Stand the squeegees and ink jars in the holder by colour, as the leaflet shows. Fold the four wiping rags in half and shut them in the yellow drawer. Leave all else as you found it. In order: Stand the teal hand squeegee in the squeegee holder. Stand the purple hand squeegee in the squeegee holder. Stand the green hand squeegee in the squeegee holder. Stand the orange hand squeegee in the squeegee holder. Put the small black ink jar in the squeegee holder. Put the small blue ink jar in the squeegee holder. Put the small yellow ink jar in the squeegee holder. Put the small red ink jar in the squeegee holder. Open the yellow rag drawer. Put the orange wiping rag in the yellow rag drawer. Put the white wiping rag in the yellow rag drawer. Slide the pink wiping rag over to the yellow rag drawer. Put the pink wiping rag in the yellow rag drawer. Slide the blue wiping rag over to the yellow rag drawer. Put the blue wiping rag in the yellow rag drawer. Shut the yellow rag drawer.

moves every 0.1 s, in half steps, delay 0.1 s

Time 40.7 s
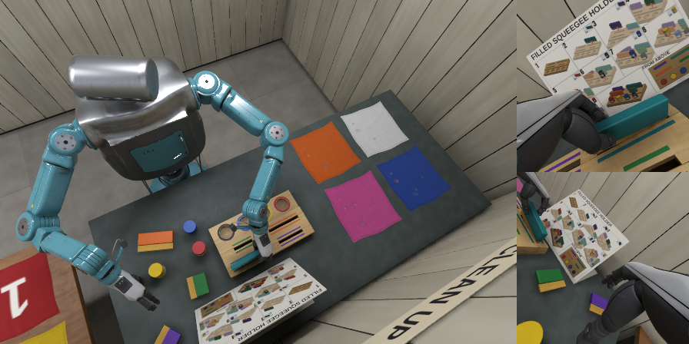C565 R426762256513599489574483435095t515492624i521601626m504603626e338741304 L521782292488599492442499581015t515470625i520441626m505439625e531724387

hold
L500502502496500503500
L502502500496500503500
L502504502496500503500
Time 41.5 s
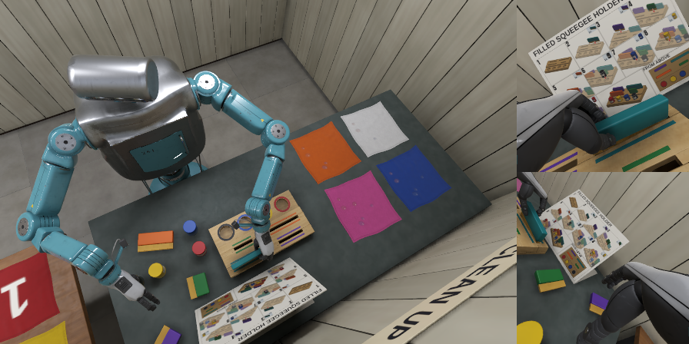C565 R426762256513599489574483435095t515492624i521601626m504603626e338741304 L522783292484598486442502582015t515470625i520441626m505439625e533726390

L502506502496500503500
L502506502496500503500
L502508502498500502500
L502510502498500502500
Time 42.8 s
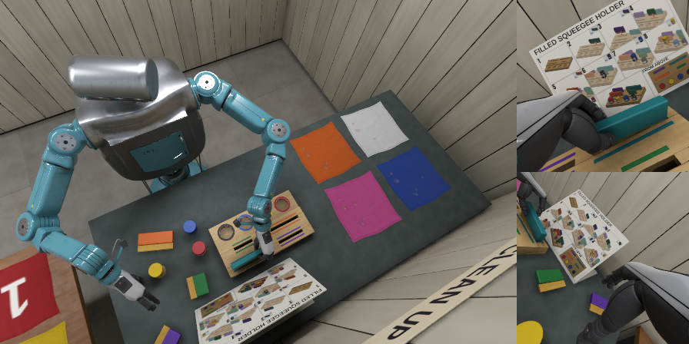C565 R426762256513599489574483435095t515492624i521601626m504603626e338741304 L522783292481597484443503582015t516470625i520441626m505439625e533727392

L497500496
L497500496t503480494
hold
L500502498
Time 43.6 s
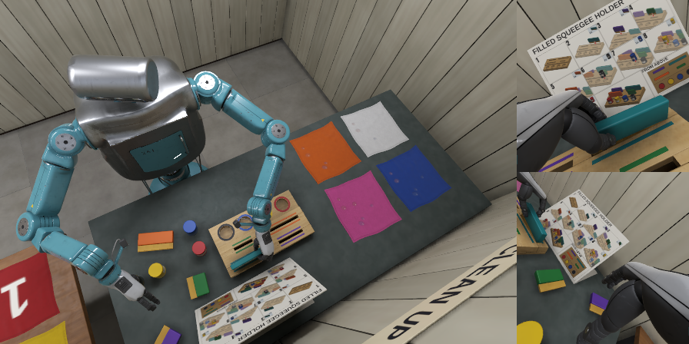C565 R426762256513599489574483435095t515492624i521601626m504603626e338741304 L522784292481597484443503582015t515470625i520441626m505439625e533728391

hold
L500504500
L500504500
L500504500
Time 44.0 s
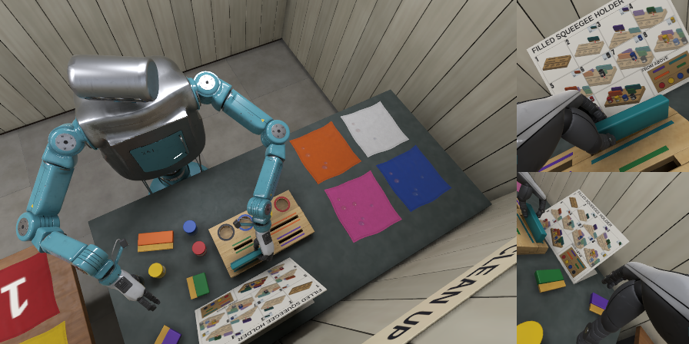C565 R426762256513599489574483435095t515492624i521601626m504603626e338741304 L522785292481597483443503582015t515470625i520441626m505439625e533728391

L500504500
L500504500
L500504500
L500504500
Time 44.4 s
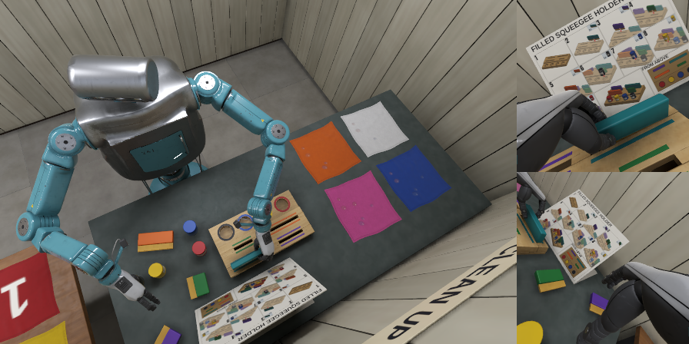C565 R426762256513599489574483435095t515492624i521601626m504603626e338741304 L522786292481597483443503582015t515470625i520441626m505439625e533728391

L500504500
L500504500
hold
L500504500
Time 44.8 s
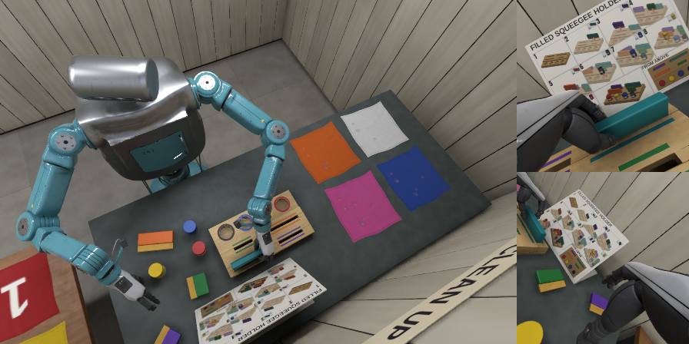C565 R426762256513599489574483435095t515492624i521601626m504603626e338741304 L522787292481597483443503582015t515470625i520441626m505439625e533729391

hold
L500504500
L500504500
L498504500
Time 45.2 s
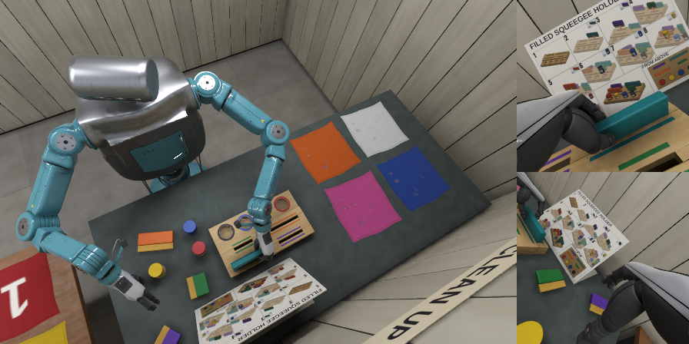C565 R426762256513599489574483435095t515492624i521601626m504603626e338741304 L522787292481597483443503582015t515470625i520441626m505439625e533729392

L500506500
hold
hold
L500500500500500500500
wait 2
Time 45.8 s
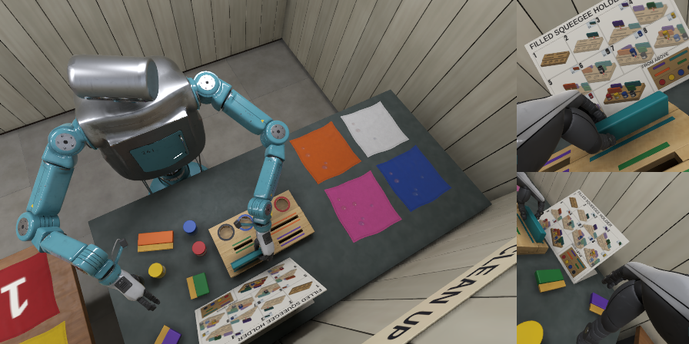C565 R426762256513599489574483435095t515492624i521601626m504603626e338741304 L522787292481597483444503582015t515470625i520441626m505439625e533729392

hold
Lt503484496i500510497m500505498
Lt501494499i500504499m500502499
Lt500501500i500499500m500499500
Lt500501500i500499500
Lt500501500i500498500m500498500
Lt500502500i500498500m500497500
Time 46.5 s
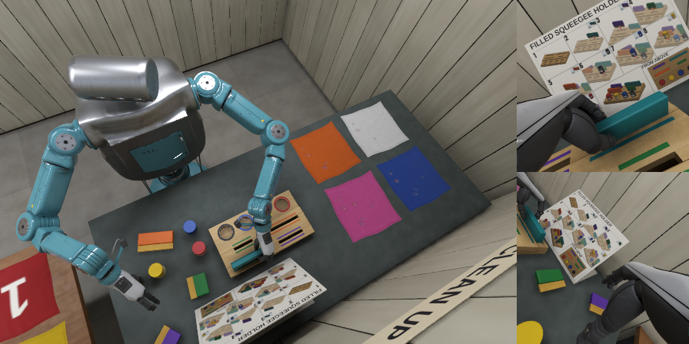C565 R426762256513599489574483435095t515492624i521601626m504603626e338741304 L522787292481597483443503582019t514472625i520439626m505437625e533729392

Lt501504500i500494500m500495500
Lt501510499i500489500m500490500
Lt501510499i500487499m500489500
hold
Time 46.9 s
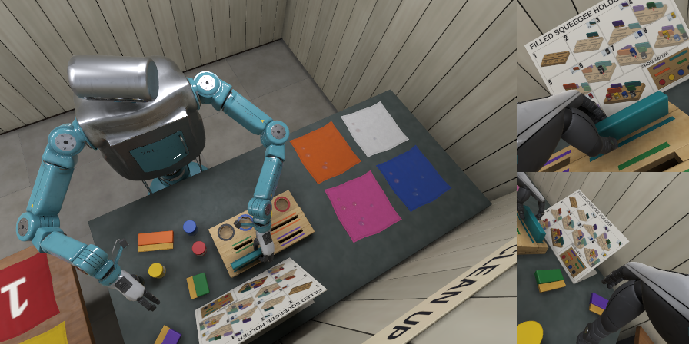C565 R426762256513599489574483435095t515492624i521601626m504603626e338741304 L522787292481597483443503582032t515478625i520431626m504430625e533729392

Lt500503500i501495500
hold
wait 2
R500500498 L500496500
R501500496m500499500 L502490500
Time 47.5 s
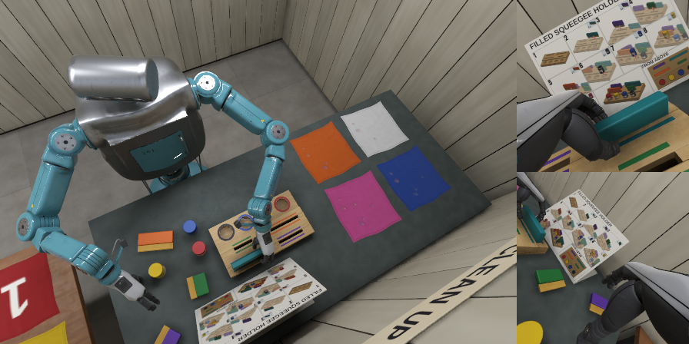C565 R426762256513599489574483435095t515492624i521601626m504603626e338741304 L522787292481597483443503582044t515483625i521424626m504424625e533729392

R503500493500498502500 L504474501
R505502493498498502500 L505458503
R507502491498498502500 L501446506500502500500
R508504487498496502500 L495444509500506500500
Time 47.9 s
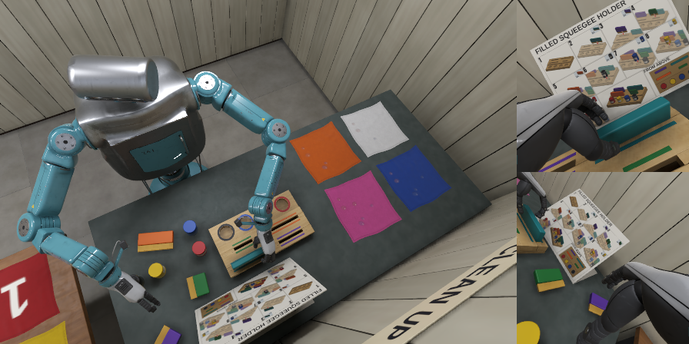C565 R427762255512599489575483436095t515492624i521601626m504602625e339740304 L523782293481597483443503582044t515483625i521424626m504424625e534727392

R509504480499496504500i500500499 L488448514495514497500
R511502478497496505500 L479458518493520497500
R512502476497494505500 L471466521491526495500
R514504471495494507500t500501500m500499500 L463470522489530496500
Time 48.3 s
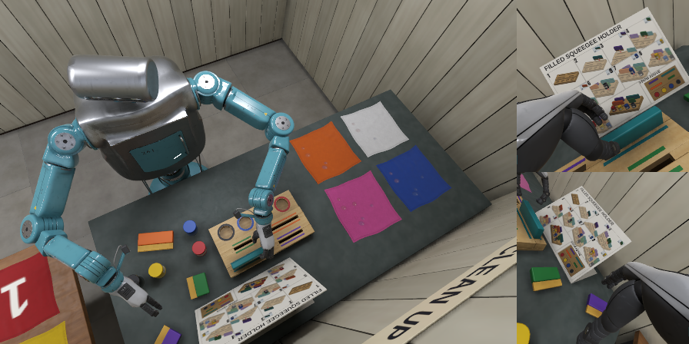C565 R428763251510599488577485438094t515492624i521599626m504602625e343740302 L520771295481596482451507587044t515483625i521424626m504424625e537723396

R515506469495494507500t500504501 L461472525489532496500e515484530
R515506467495494507500t500508502i500502500m500498500 L461474525489534496500
R515506467497494507500t500501500i500505498m501500500 L461472525489534494500
R515504467495494507500t500498500i500504499m500499500 L461472525489532496500
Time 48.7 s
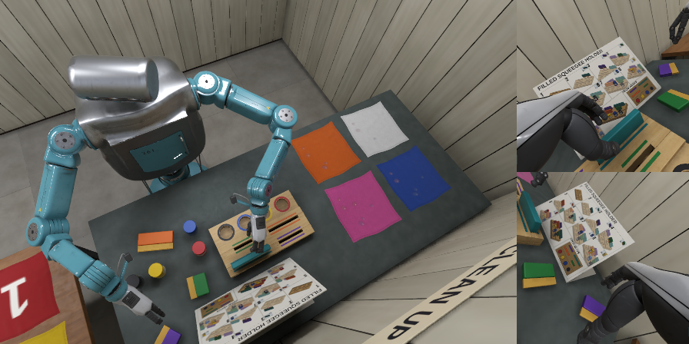C565 R431764245506599485581487442089t515495625i521598627m504601625e349739300 L512765300480596479473516595044t515483625i521424626m504424625e540720403

R517504467495492507500t500499500m500499500 L461472523489532496500
R517506465495492509500t500498500i500499500m499500500 L461472523489532496500
R517506465495492509500i500498500 L461472525489534496500
R517504467495494507500i500499500 L461472525489534496500
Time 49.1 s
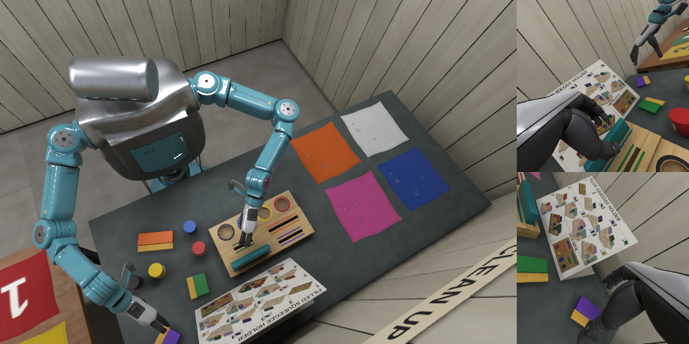C565 R434765237501599483584490447091t515495625i521601626m504600625e357736298 L504759305479595476497524597044t515483625i521424626m504424625e541718408

R515504467495494507500t500501500m501499500 L461474525489532496500
R515506467495494507500t500506501i500497501m501497500 L461474525489532496500
R515506469497494507500t500499500i500499500m501500500 L461472523489532494500
R516504471497494507500i500500499m500501500 L461472523489532494500e503484508
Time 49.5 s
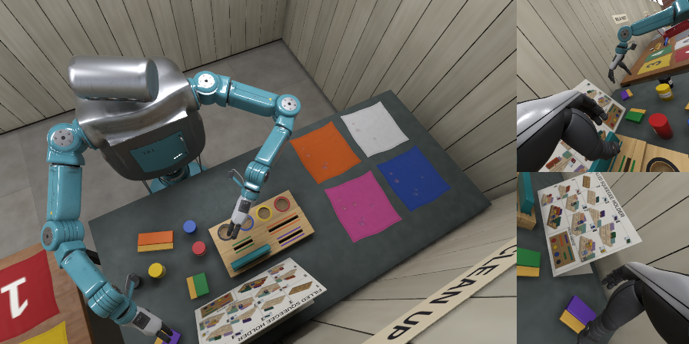C565 R438766230496598480587493452089t515496625i521600626m504599625e365733296 L495753310476593473521532592044t515483625i521424626m504424625e543716411

R514504473497494505500i500502499 L461472525489534496500
R510504476495494505500 L461474525489534496500
R509504480497496505500 L461474523489532496500
R508502485497498505500 L463474522489532496500
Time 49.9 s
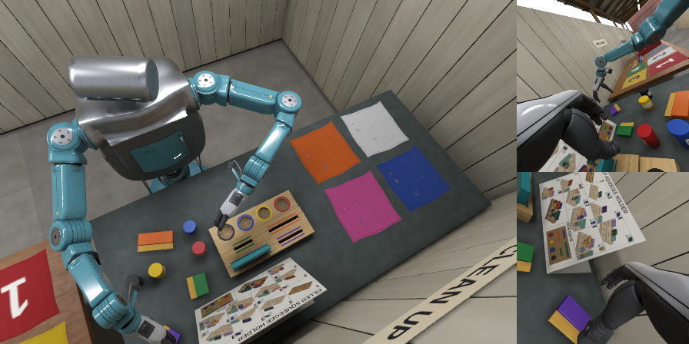C565 R440767224493597477590496456092t515494625i521600625m504600625e373729295 L487747315473592472544538581044t515483625i521424626m504424625e543714413

R506502489498498502500 L467476522491530495500
R504500489498498502500 L471480519491524495500
R503500493 L478486512493518497500
R501500496 L487492506498512498500
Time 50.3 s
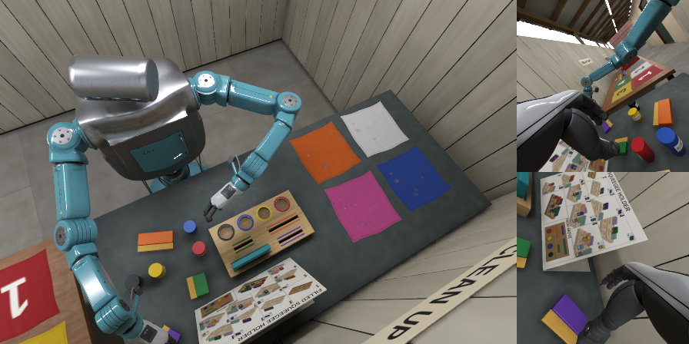C565 R442767221491597476591498458092t515493625i521600625m504600625e378726295 L480742320471591471561541567044t515483625i521424626m504424625e543714412

hold
R502500498
hold
hold
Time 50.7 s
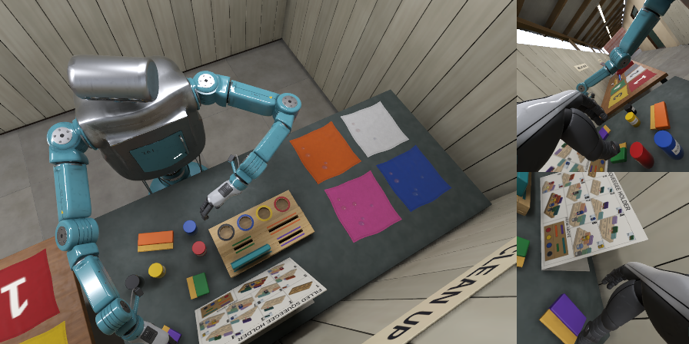C565 R442767220491597476591498458092t515493625i521600625m504600625e379726295 L478741321470591471565542563044t515483625i521424626m504424625e543715411

R500502500
R500512500e500514500 L500510500e500524500
R500528500e500538498 L502524500e499558496
R502544500e499560496 L502542498e499582492
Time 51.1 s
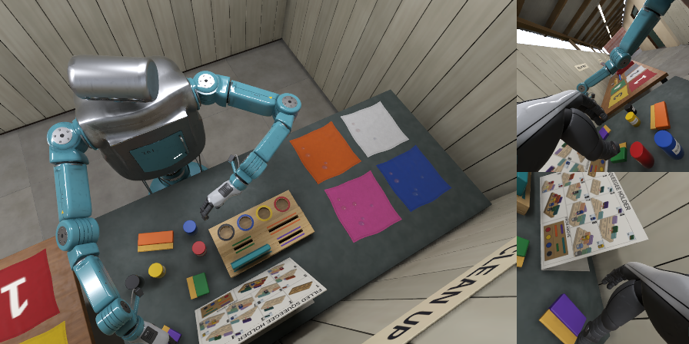C565 R442768220491597476591498458092t515493625i521600625m504600625e379726296 L478741321470591471565542564044t515483625i521424626m504424625e543717411

R502556498e499568494 L502552498e499590492
R500556500e499568494 L500554498e499584492
R498542500e497560492 L500542500e501568494
R500536500e496554490 L500536500e503558493
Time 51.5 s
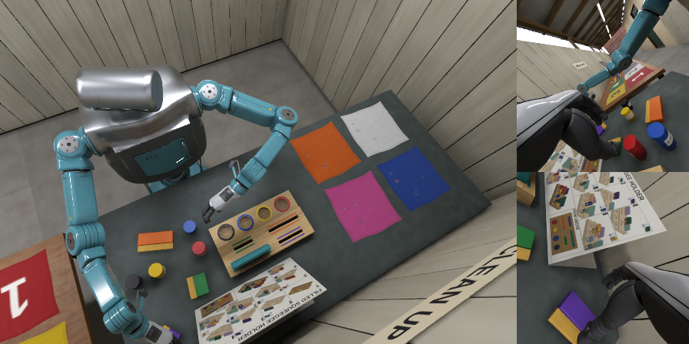C565 R442779220491597476591498458092t515493625i521600625m504600625e379740295 L478752320470591472565542564044t515483625i521424626m504424625e542734410

R500538500e496554490 L498538500e503558493
R500538500e496554490 L500538500e503558491
R498536500e496554490 L500536500e503560491
R498534500e499556492 L500536500e501562492
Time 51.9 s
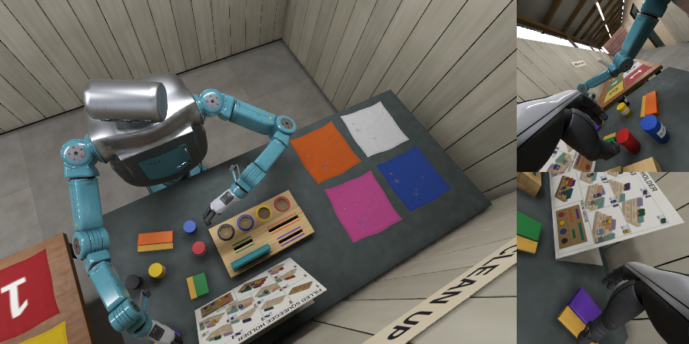C565 R442788220491597476591498458092t515493625i521600625m504600625e378752293 L478760320470591471565542564044t515483625i521424626m504424625e542747408

R500526500e498554490 L498530502e500558490
R500510502e499538492 Le500546490
Re499516496 L498502502
hold
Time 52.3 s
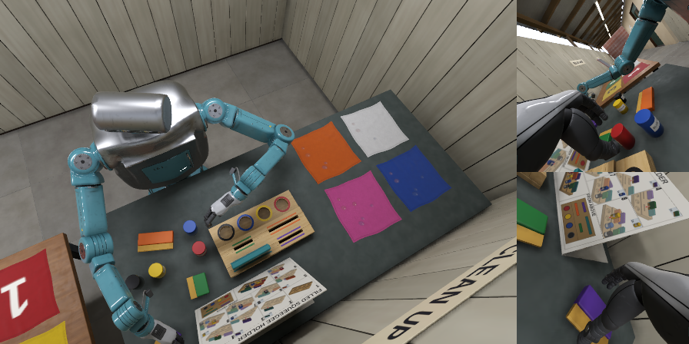C565 R442793220491597476591498458092t515493625i521600625m504600625e377763291 L478766321470591471565542564044t515483625i521424626m504424625e543759406

R500500500
hold
hold
R500502500
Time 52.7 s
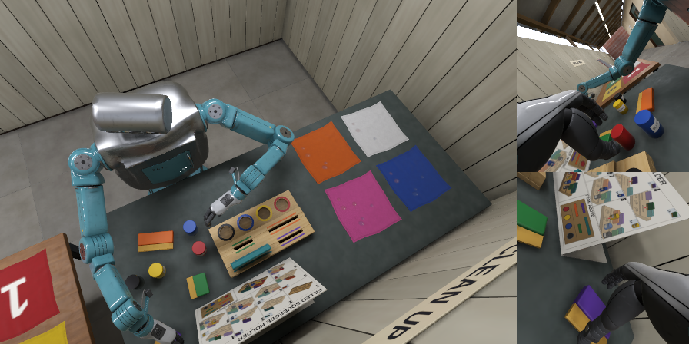C565 R442792220491597476591498458092t515493625i521600625m504600625e378763291 L478766321470591471565542564044t515483625i521424626m504424625e542759406

R500506500 L500500500
R500512500500498500500
R500518500
R498524500
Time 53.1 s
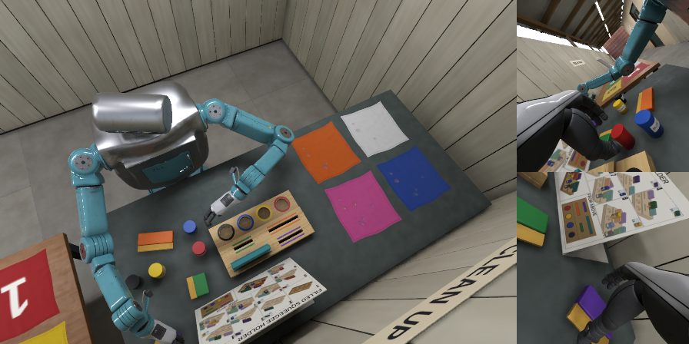C565 R442794220491597476591498458092t515493625i521600625m504600625e377763291 L478766321470591471565542564044t515483625i521424626m504424625e542759406

R498528500
R500528500
R500524500
R500518500
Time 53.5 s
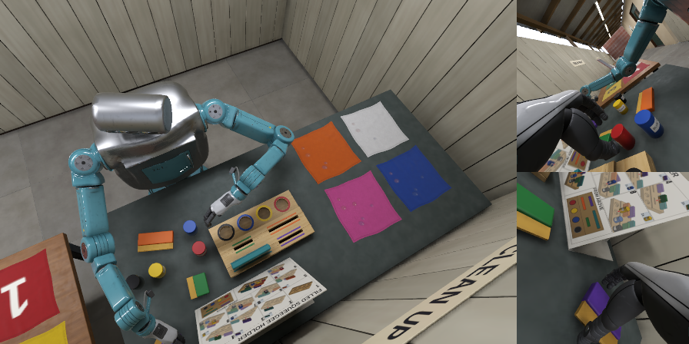C565 R442799220491597476591498458092t515493625i521600625m504600625e377765292 L478766321470591471565542564044t515483625i521424626m504424625e542759406

R500512500
R500506500
hold
hold
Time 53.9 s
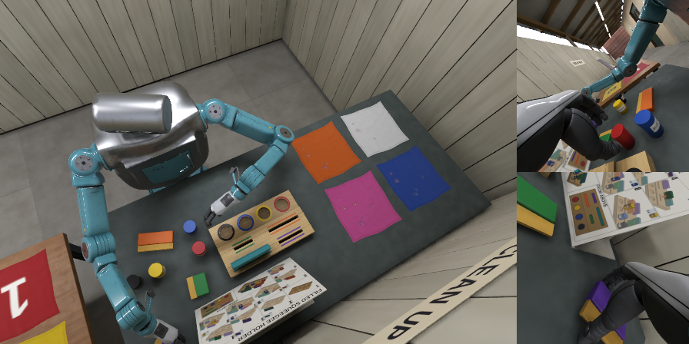C565 R442801220491597476591498458092t515493625i521600625m504600625e377766293 L478766321470591471565542564044t515483625i521424626m504424625e542759406

hold
R500500500t500501500i500496500m500498500
Rt500504500i500494500m500495500
hold
Rt500504500i500495500m500495500
R500500500t500504500i500494500m500495500
Rt501504500i500494500m500495500
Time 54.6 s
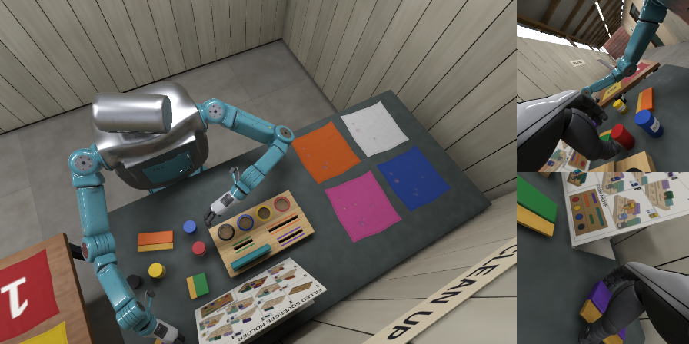C565 R442801220491597476591498458082t515497624i521593625m504594625e377766293 L478766321470591471565542564044t515483625i521424626m504424625e542759406

Rt501504500i500494500m500495500
Rt501504500i500494500m500495500
Rt500505500i500494500m500495500
Rt500505500i500499500m500495500
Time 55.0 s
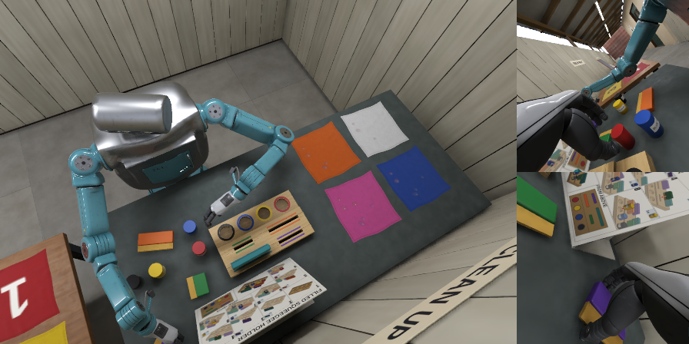C565 R442801220491597476591498458073t515500624i521587625m504588625e377766293 L478766321470591471565542564044t515483625i521424626m504424625e542759406

Rt500501500m500495500
Rt500507501i500496501m500499500
Rt501517501i500489500m500496499
Rt501528499i500483498m500493498
Rt501529498i500481498m500491498
Rm500491499
Rt502529498
